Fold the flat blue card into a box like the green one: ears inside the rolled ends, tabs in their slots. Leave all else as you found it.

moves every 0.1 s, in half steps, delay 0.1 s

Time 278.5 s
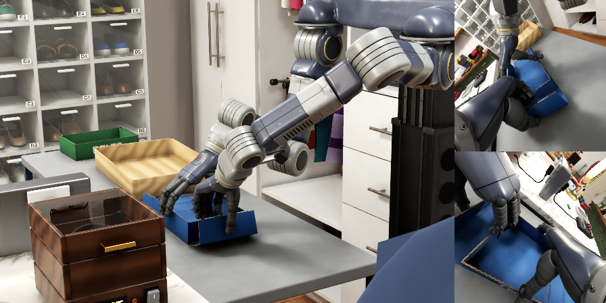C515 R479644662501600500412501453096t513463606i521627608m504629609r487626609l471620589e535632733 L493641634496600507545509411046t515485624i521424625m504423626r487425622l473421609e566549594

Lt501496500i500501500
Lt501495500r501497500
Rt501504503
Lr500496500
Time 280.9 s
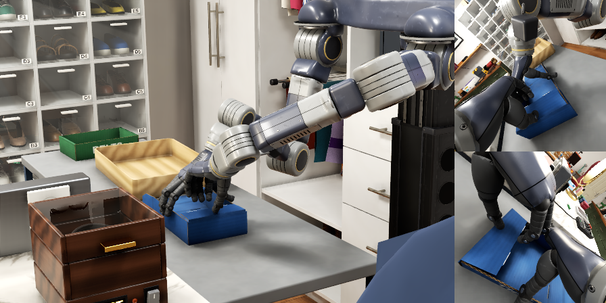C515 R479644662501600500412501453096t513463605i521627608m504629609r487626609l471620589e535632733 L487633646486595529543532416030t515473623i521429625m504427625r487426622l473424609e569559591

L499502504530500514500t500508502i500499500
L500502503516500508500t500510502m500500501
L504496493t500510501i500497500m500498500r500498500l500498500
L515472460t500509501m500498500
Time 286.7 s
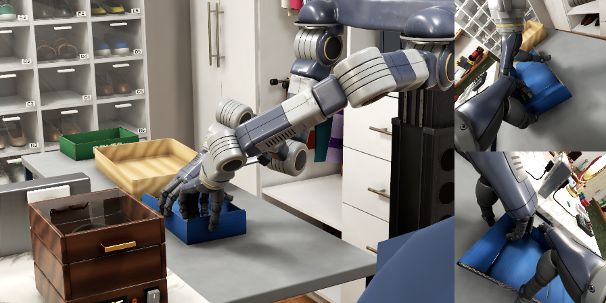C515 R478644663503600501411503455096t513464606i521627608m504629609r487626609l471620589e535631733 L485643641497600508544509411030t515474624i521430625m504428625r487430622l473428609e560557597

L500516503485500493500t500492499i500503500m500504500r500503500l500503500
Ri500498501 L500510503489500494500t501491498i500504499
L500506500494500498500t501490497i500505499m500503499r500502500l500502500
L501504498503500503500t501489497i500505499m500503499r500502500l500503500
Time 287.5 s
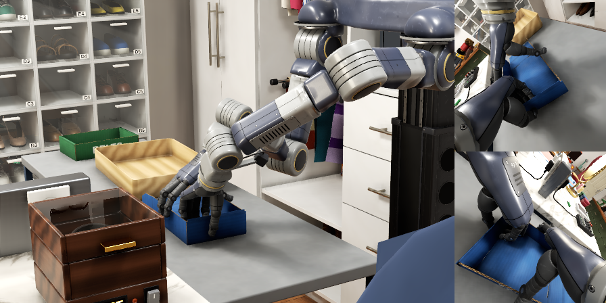C515 R478644663503600501411503455096t513464606i521627609m504629609r487626609l471620589e535631733 L485647639499600501545501411017t515467622i521435624m504434624r487435622l473434609e558556599

Rt500501501 L505498494513500506500t501488496i499509498m500505499l500502500
L504500495509500505500t502487496i499510498m500505499l500503500
Ri500499501 L503500497506500502500t502487496i500510497m500505499
L501498498t502487496i500511497m500506499
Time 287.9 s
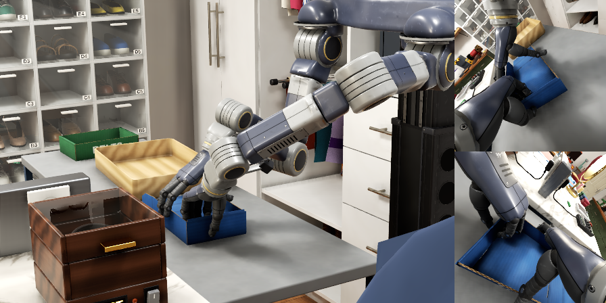C515 R478644663503600501411504455096t513463605i522626608m504629609r488626609l471620589e535631733 L486647639495599509544510411011t515463622i520437625m504437624r488437621l473436609e562560596

Lt502486495i500512496m500506498r500503499l500502500
Lt502485495i500513496m500507498
Lt502484494i499513495m500507497r500503499l500503500
Lt503483493i499513495m501507497
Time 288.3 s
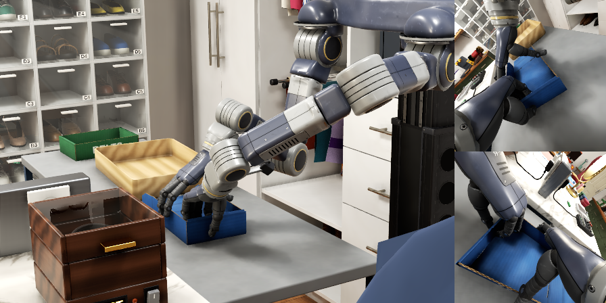C515 R478644663503600501411503455096t513463605i522627608m504629609r488626609l471620589e535631733 L486647638495599511544512411007t515461622i521439625m504438624r488438621l473438609e562561596

Lt503482493i499514495m501507497r500503499l499502500
Rr500498500 Lt503481492m501507497
Ri500500501 Lt503480492i500514495m500508497l500502499
Lt503479491i499514495l500503499
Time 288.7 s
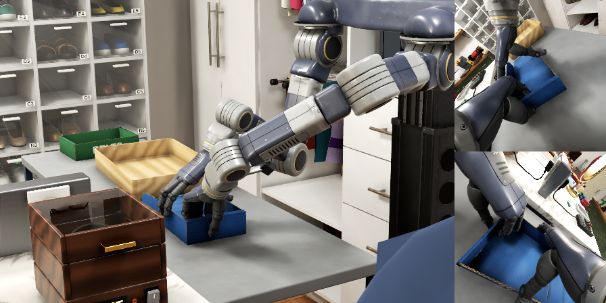C515 R478644663503600501411503455096t513463605i522627608m504629609r487626609l471620589e535631733 L486647638495599511544512411003t515459622i521442624m505441624r488440620l473440609e562561596

Rr500499501 Lt504478490i499515494m500508497r500502500
Lt504477489i499516493m500509496l499502500
Ri500498501 Lt504476488i500516493r500502500
Rr500499501 L498500506498498499500t504475488i499517493m501509496r500503499
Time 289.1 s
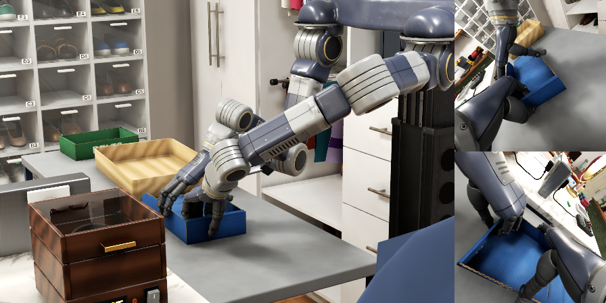C515 R478644663503600501411503455096t513463605i522628609m504629609r487625609l471620589e535631733 L486647638495599510544512411001t515458622i521443624m504443624r488441621l473441609e562561596

L496504507493498496500t505474487l500503499
R500508503 L496508507488500495500t505473486i499517492
R500506503 L496512507488500495500t505471485i500518492m500509495
R500502503 L498514506489500494500
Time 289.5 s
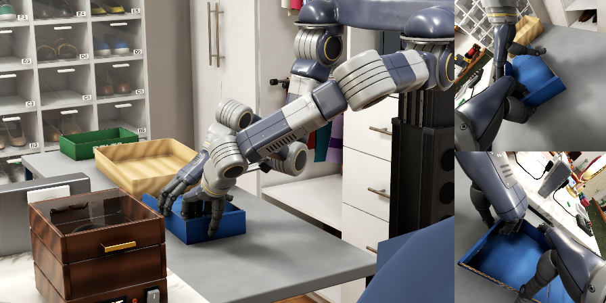C515 R478644663503600501411503455096t513463606i521627609m504629609r487626609l471620589e535631733 L486647638497600507544508411000t515459622i519444624m505443624r487442620l473442609e560559597

R500500503 L498518506491500495500t505469483i500518491m500510495l499501500
R502492501
R502478501 L497518503t506466480i503518492m500508497r501502500
R500460500r501499501
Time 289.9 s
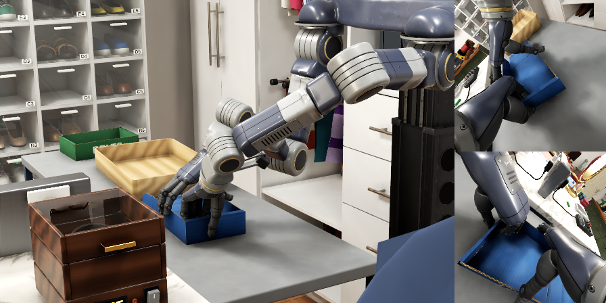C515 R478644663503600501411503455096t513464606i521627609m504629609r487626609l471620589e534631733 L486647638499600500544501410000t515459622i516445624m504444623r487443620l473443609e558556599

R499442502t500499500i500498500
R499446502i500500499m500501499r500503497l499503496
R499472502t502500499i500503498r500506495l498505494 Lt506466480i503519491m501509496r500503499l500501500
R499492502m500501499r500505495
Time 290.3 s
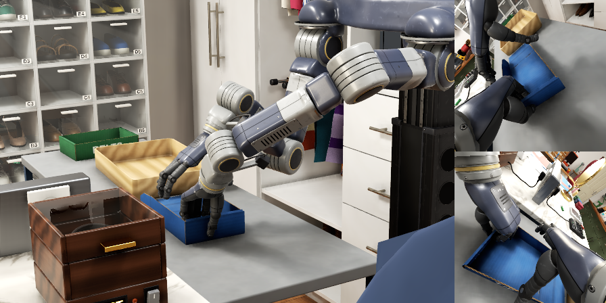C515 R478633663502600500411502455096t513463606i521625609m504629609r488626609l471621588e531629729 L485647638499600500544501410000t515458622i517444624m503443624r488443621l473443609e558556599

Rt502500500i500503499
Rm500501500
Rt500500501i500500501
Rt500504505i499495506m500497503r500499501
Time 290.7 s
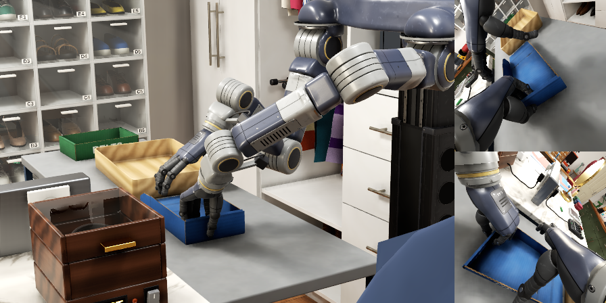C515 R478632663502600500411502455096t515463606i522629607m504630608r488631604l469625583e530629729 L485647638498600500544501410000t517459622i527445624m504444624r488443621l476443609e558556599

Rt502512511i500488511m500490509r500494506l501497504
Rt502518513i500482513m500486511r500486512l501492509
Rt502519511i500480511m500485511r500483513l502484515
Rt501513507i500487507m500488508l501487512
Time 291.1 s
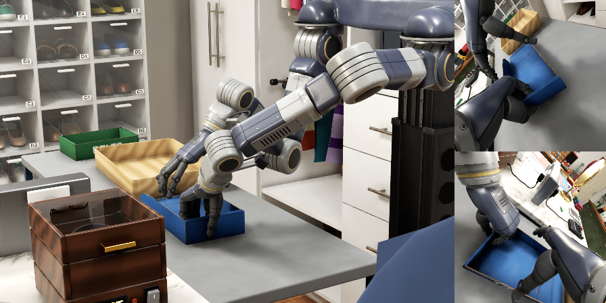C515 R478632663502600500411502455096t517478618i521615620m504619618r488621613l470619590e530629729 L485647638498600500544501410000t517459622i527445624m504444624r488443621l476443609e558556599

Ri500494503m500490506r500490506
Rt498503501r500493503l500496503
Rl501495503
R516500503499500502500t498505501m500498500r500494501l501493504
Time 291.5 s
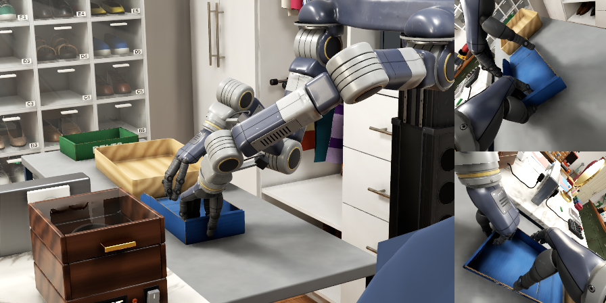C515 R478632663502600500411502455096t516488623i521606624m504607625r488608621l471608600e530629729 L485647638498600500544501410000t517459622i527445624m504444624r488443621l476443609e558556599

R550498508496498507500t499503501i500497501m500496500l501496503
R576494511494496513500t500505501i500495501m500495500r500494500l501497502
R583494512494496513500m500495500r500496500
R580496504493496512500t500506500i500494500m500495500r500495500l500494503
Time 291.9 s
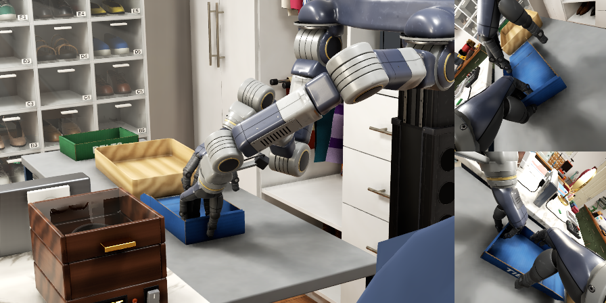C515 R490631665495600497412494454094t515493624i521601625m504603625r488601622l472602603e536632733 L485647638498600500544501410000t517459622i527445624m504444624r488443621l476443609e558556599

R570500488493494512500i500495500m500495500r500496500l500497502
R558506468493494512500t500505500i500495500m500495500r500495500l500493503
R543512439493496512500t500505500i500495500m500495500r500495500l500498501
R528520438495496509500m500495500l500497501
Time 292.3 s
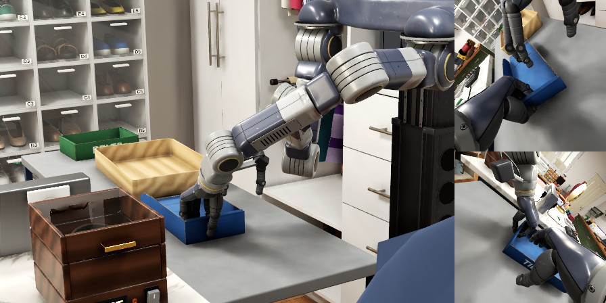C515 R504631660485598491415483451082t515499624i521595625m504596625r488596621l473595607e544635738 L485647638498600500544501410000t517459622i527445624m504444624r488443621l476443609e558556599

R511524468t500508501i500496501m500498500
R501524493t500501500i500499500m500498500
R497518503t500499500
R499512504i500501499
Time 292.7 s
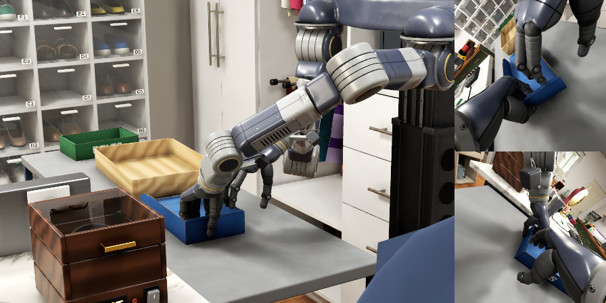C515 R507636653482598490416480450073t515504625i521591626m504593625r488593621l473591609e545634737 L485647638498600500544501410000t517459622i527445624m504444624r488443621l476443609e558556599

R500510503i500501500
R500512503
R500514503
R500518503
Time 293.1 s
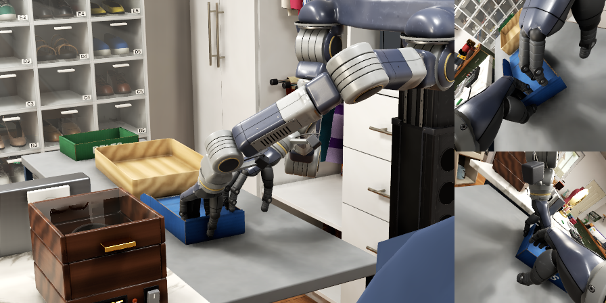C515 R507638653482598489416478450075t515502625i521592625m504592625r488593621l473591609e546635739 L485647638498600500545501410000t517459622i527445624m504444624r488443621l476443609e558556599

R500524503
R500530503
R499534504
R499538504i501497501
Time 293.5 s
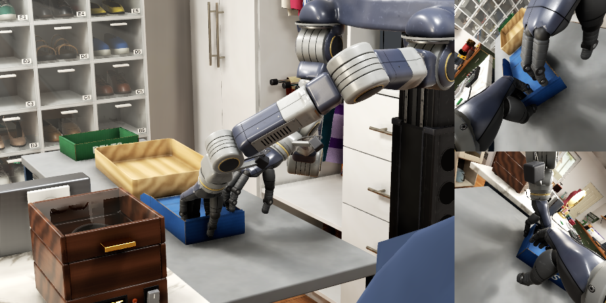C515 R507639653479597486417475451077t515502625i520595625m504592625r488593621l473591609e547635740 L485647638498600500545501411000t517459622i527445624m504444624r488443621l476443609e557556599

R499544504
R499548504i502494501
R496550505i502490502 Li493517492r500503499l498502500
R496548505i501485503
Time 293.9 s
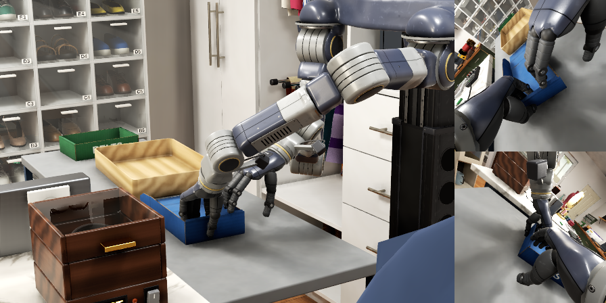C515 R508640653477596484418472451081t515502625i521604623m504592625r488593621l473591609e549636743 L485647638498600500545501411000t517459622i527444624m504443624r488443621l474443609e557557600

R496542507i498480504 Lr500504499l500502499
Ri498477503 Ll499502499
Ri498474503
Ri497471503
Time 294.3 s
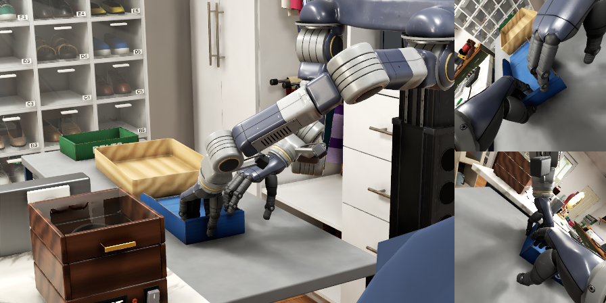C515 R508642653477596484418472450082t515502624i523605623m504592625r488593622l473591609e550636744 L485647638498600500545501411000t517459622i527444624m504444624r488443621l474443609e557557600

Ri497469503
Ri497467503
R497540510i497465502 Lt503471484i493515493m501507496l499501500
R498546512i497463502 Lt502477489i493511495m501505498r500503499l499500500
R501552511i497462501 Lt501481491i494510496m500504498r500502499
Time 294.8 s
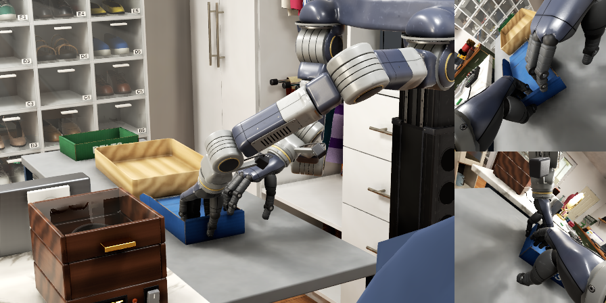C515 R508641652476596483418471450081t515502624i523603623m504592625r488593622l473591609e550636744 L485647638499600500544501410000t517458622i524444625m504443624r487443621l474443609e557557600

R501556511i497460500 Lt501484493i497509496
R500560513i497459500 Lt502486495m500504499
R501564514i498458500 L502518501t502487496i500508497r501502500
R500566516i498457499 Lt502488496m501503499
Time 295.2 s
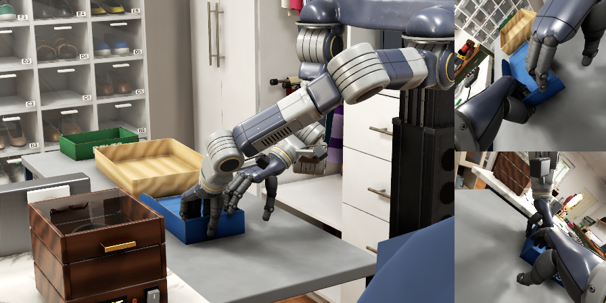C515 R508642652475595482419469451081t515502624i521603623m504592625r488593622l473591609e551636745 L485647639499600500544501410001t515459622i521443624m504443624r487443621l473443609e557557600

Lt502488496i500507498l500499500
Lt502489496i500506498
Lm500502499r500502499
Li499505498
hold
Lt503490496r500501500
hold
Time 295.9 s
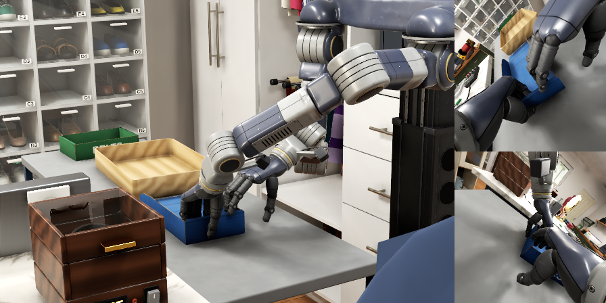C515 R508642652474594481419467451082t515502624i521605623m504592625r488593621l473591608e551636746 L485648639499600500545501410002t515459622i521443624m504442624r488442622l473442609e557557600

hold
R498566514
R500570516
R500574516i499455500
R498574514i499454500
R497574513
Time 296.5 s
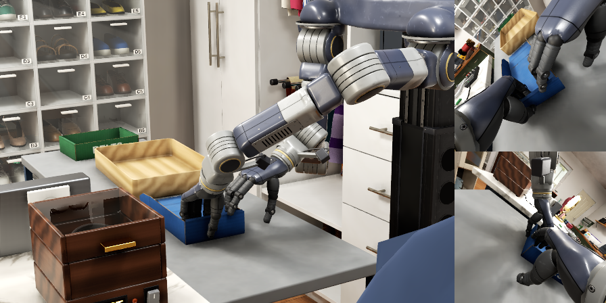C515 R509643652473594480420466451083t515502624i521608622m504592625r488593621l473591608e552636747 L485648639499600500545501411002t515459622i521443624m504442624r488442622l473442609e557557600

hold
hold
hold
hold
R494550513
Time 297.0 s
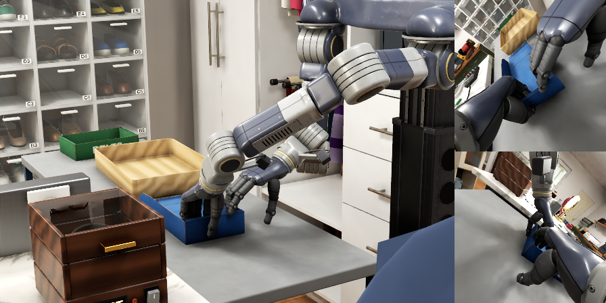C515 R509644653472594480420466451084t515502624i521610620m504592625r488593622l473591608e553636748 L485648639499600500545501411002t515459622i521443624m504442624r487442622l473442609e557557600

R494532513
R495516509
R499502510
R504492514
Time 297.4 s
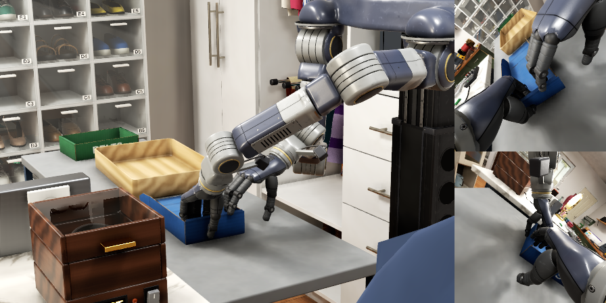C515 R508642653476595483418470451081t515502624i523603623m504592625r488593622l473591608e550636745 L485648639499600501544501410002t516459622i521443624m504442624r488442622l473442609e557557599

R503486515
R494488511 Lt501491497r500502499
R487490503i497485498
R490498497i498499500
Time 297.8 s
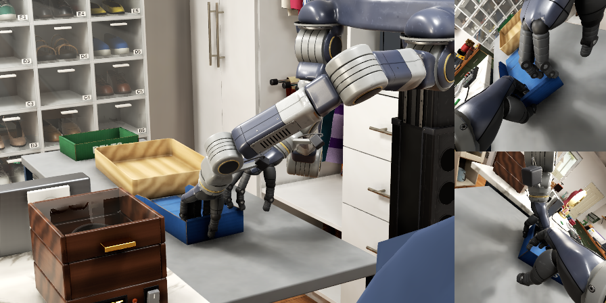C515 R508637654481597488417477450063t515502624i521567624m504592625r488593622l473591608e547635740 L485648639500600501544501410001t517458622i521442625m504442624r488443621l473442609e557557599

R497508497i500522503 L501510498498500499500
R502512501i501527503 Lt499492498i500507498
R500516503i502532502
R496522502i503534500
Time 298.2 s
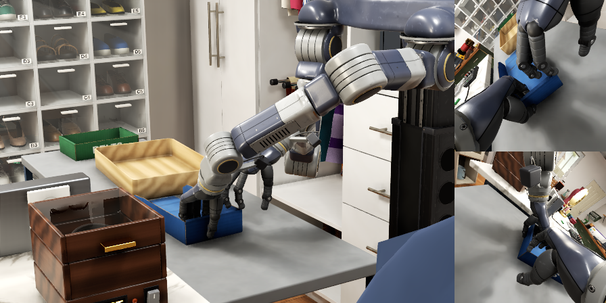C515 R507637654482598489416479450063t515502625i519567624m504592625r488593622l473591608e546635739 L485648639499600500545500411002t516459622i521442625m504442624r487444621l473442609e557557600

R494526501i504536498
R493530502i504536496 Lt504490497r500500501
R495528503i503528495 Lt505489496i500507498
R495526503i503525495
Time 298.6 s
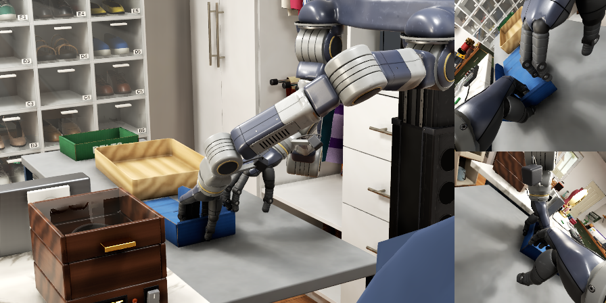C515 R507639654481597488416477450074t515502625i521588625m504592625r488593622l473591608e547635741 L484649638499600500545500411002t512460623i521442625m504443624r487444621l473442609e557557600

Ri502521495 Lt505488496r500503499
hold
Ri502518496m500497501
R492518501m499496501
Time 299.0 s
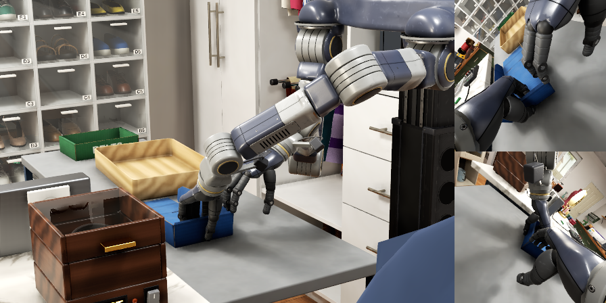C515 R508639654480597487417476450078t515502624i522595625m504595625r488593622l473592608e548636742 L484649638499600500545500411002t513460623i522443625m504443624r487444622l473442609e557557600

R492508501i501516496 Lt506487495m500503500
R492496501m499494501
R492484501i501515496
R493474502i500515496m500494500 L511506506
